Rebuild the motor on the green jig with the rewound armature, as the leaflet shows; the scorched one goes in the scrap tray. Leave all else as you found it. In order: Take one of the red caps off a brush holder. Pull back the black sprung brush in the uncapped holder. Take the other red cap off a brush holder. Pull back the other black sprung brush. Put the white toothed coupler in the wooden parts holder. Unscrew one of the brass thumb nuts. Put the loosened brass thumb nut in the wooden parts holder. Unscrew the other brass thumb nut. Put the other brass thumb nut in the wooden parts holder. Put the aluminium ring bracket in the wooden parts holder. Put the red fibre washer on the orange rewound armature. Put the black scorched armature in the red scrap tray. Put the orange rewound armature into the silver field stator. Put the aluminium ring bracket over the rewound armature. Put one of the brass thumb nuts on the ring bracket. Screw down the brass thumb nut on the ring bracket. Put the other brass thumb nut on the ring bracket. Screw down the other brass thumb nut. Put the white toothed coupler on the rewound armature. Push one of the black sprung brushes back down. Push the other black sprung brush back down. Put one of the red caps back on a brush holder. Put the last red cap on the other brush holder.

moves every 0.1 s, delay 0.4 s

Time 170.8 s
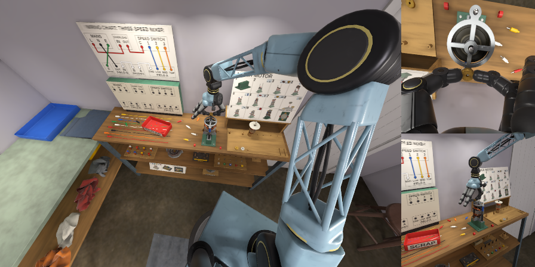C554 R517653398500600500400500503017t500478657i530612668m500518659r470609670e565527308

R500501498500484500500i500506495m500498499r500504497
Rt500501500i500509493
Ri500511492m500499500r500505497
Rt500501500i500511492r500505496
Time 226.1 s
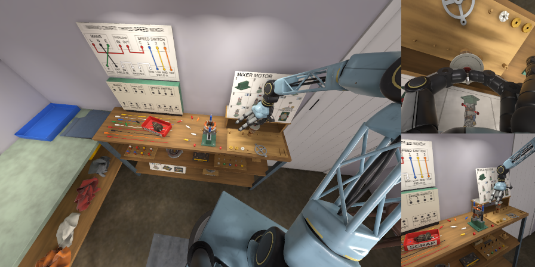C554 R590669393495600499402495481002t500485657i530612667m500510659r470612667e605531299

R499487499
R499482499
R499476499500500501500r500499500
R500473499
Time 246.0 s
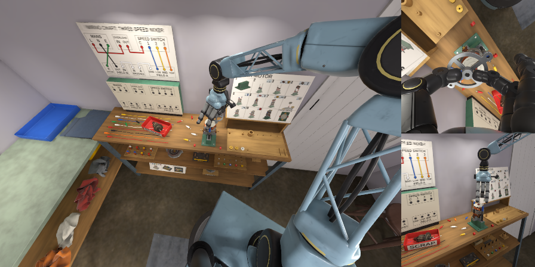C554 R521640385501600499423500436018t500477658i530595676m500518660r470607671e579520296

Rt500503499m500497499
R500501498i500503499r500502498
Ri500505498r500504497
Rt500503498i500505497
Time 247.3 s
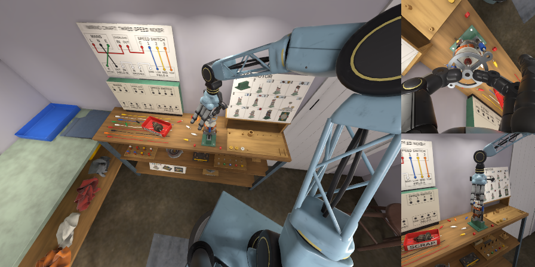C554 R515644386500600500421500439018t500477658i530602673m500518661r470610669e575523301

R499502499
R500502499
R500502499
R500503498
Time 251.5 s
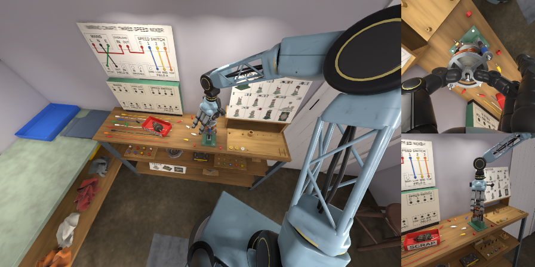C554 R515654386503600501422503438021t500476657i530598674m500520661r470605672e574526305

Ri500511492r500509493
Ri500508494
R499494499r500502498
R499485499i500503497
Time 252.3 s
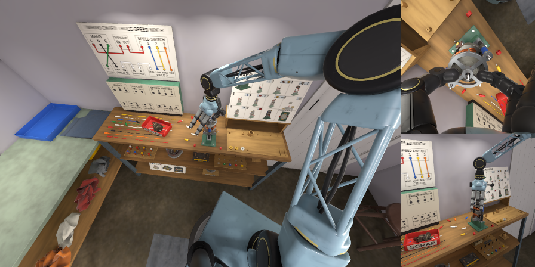C554 R515653386503600501422503438031t500472658i530623658m500526660r470624658e574525304

R549499491499480501500r500504496
R553502490499480501500r500503497
R551509490499480501500
R548517489499480501500
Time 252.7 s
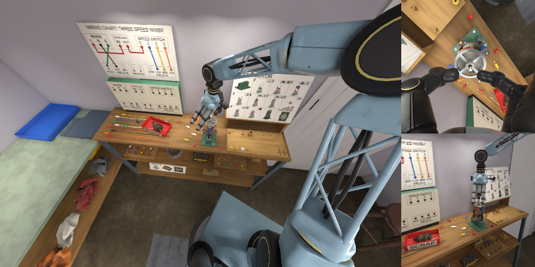C554 R519642386503600501424503435031t500472658i530625657m500526660r470622659e576521298

R537530488500484500500
R522543488500490500500r500503497
R509551489500494500500
R505554490500495500500
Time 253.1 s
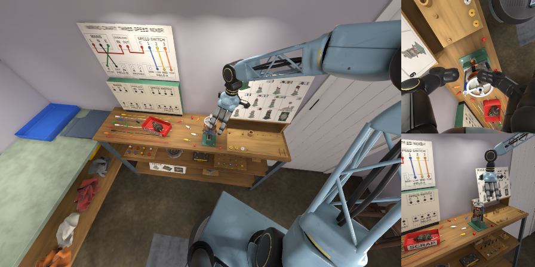C554 R540643383501600500446501416031t500472658i530625657m500526660r470621660e589519291

R503552485500495500500r500503497
R501551481500496500500
R499545478r500503497
R498537477r500503497
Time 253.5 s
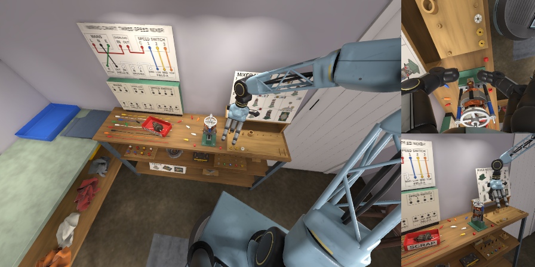C554 R552660378500600500463500407031t500472658i530625657m500526660r470620661e597524294

R498527479r500503497
R499519483r500503497
R499510490r500503497
R499503496
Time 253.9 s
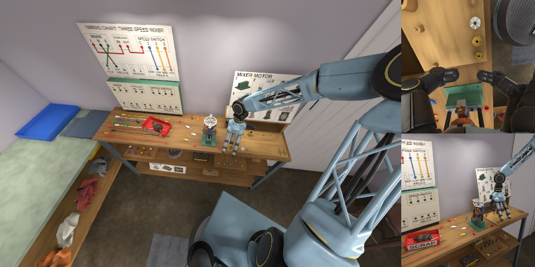C554 R552681371500600499468499405031t500472658i530625657m500526660r470619662e599530302

Rr500505496
Rr500506495
R499501499r500506495
R499507499r500505496
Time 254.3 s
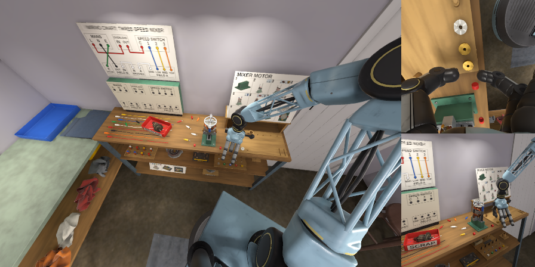C554 R552690365500600500468500405031t500472658i530625657m500526660r470616664e597532305

R500515498r500505496
R500519498r500505496
R500517499
R499513499
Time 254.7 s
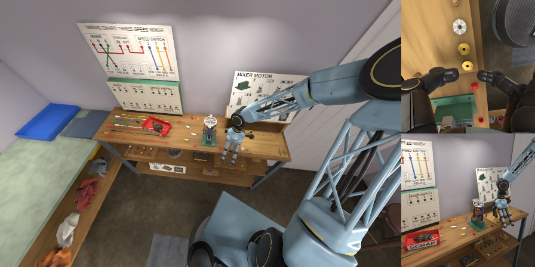C554 R552690365500600500468500405031t500472658i530625657m500526660r470619662e597532305

R500510499
R500506499
hold
hold
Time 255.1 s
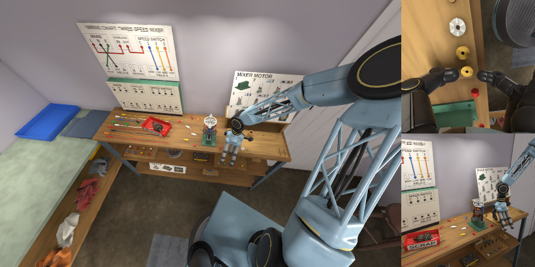C554 R552697364500600500468499405031t500472658i530625657m500526660r470624658e596535309

R499502499t500502500m500498500
Rt500504500m500494500
Rm500495500
Rt500504501m500496501
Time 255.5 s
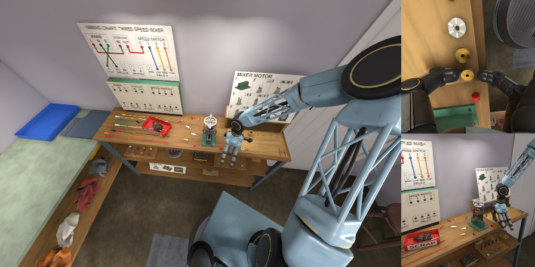C554 R552699365500600500468500405031t500472657i530625657m500526660r470625657e596536311

Rm500496501
Rt500503500m500496500
R499501499t500499500m500499500
R499498499t500500499i500496504m500497498r500496504
R499493499t500501499i500493506m500496498r500493506
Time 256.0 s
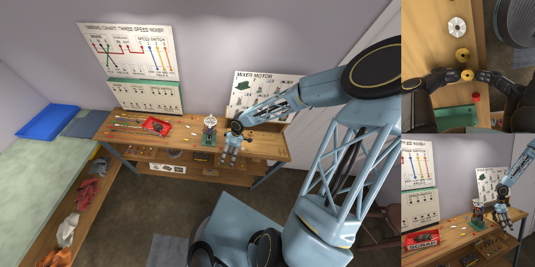C554 R552699365500600500468500405023t500475657i530625657m500521660r470625657e595536311

R500488499t500503499i500493506m500495498r500493506
R500482501i500492506r500492506
R501473507i500492506r500492506
R501465514t500503499i500492506r500492506
R502460522i500492505r500492505
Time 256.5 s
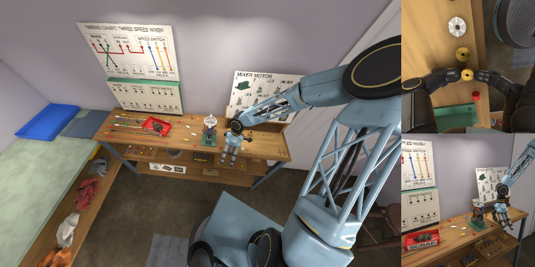C554 R552698364500600500468500405021t500475658i530623659m500519660r470623659e596536310

R502459526
R500455524500502500500
R498452518500504500500t500503499i500495502r500495502
R497450514500504500500
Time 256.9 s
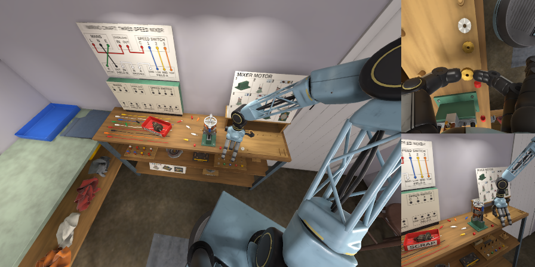C554 R552686368500600500468500405019t500476658i530612667m500519660r470612667e597531304

R495451513500504500500i500495503r500495503
R491452514500505500500
R484457516500506500500
R472469519500509499500
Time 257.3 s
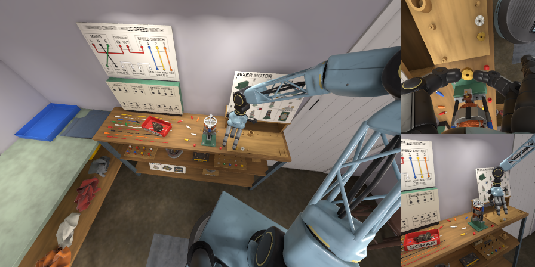C554 R552670377500600500466500406019t500476658i530606671m500519660r470606671e598527297

R460482520500512499500
R452493521500513500500
R452498520500514500500
R454500519500514500500
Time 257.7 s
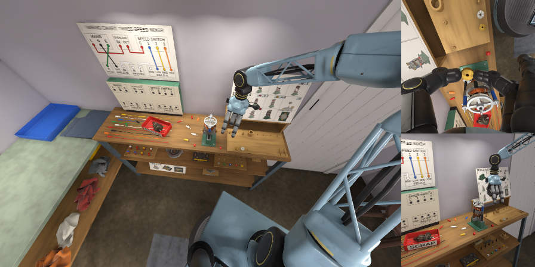C554 R549649383500600500459500409019t500476658i530601674m500519660r470601674e595522292

R458503516500513500500
R470510511
R483516505501502500500
R494516501
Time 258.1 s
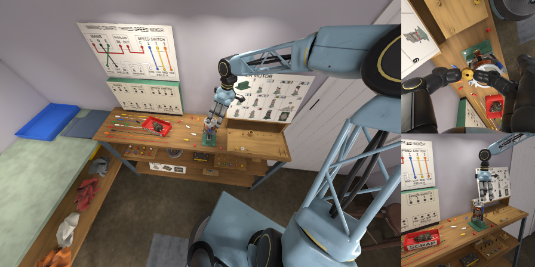C554 R530641393500600500442500419019t500476658i530600674m500519660r470600674e584525301

R498512499
R500507499
hold
hold
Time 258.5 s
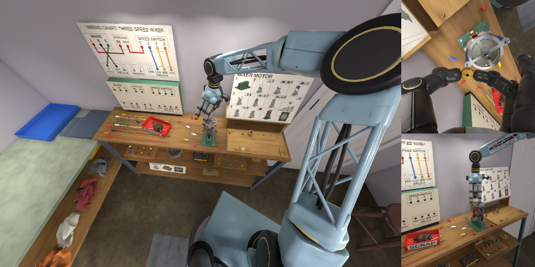C554 R517645398500600499432500426019t500476658i530600674m500519660r470600674e576530309

hold
R500501499
hold
hold
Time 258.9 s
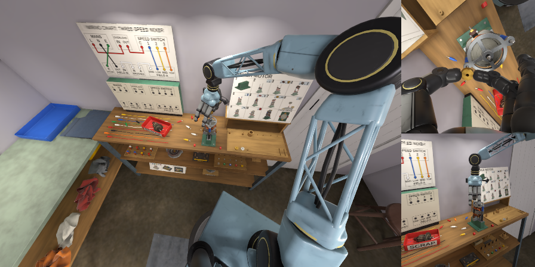C554 R516648398500600500433500426019t500476658i530600674m500519660r470600674e576531311

R499500498
hold
hold
hold
R500501499
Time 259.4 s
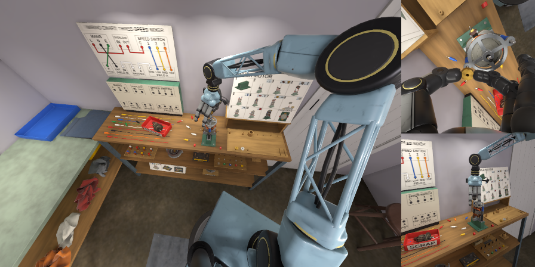C554 R516649398500600500433500426019t500476658i530600674m500519660r470600674e576531311

R500503499
R500504499
R500503499
R500502499
R500502499
hold
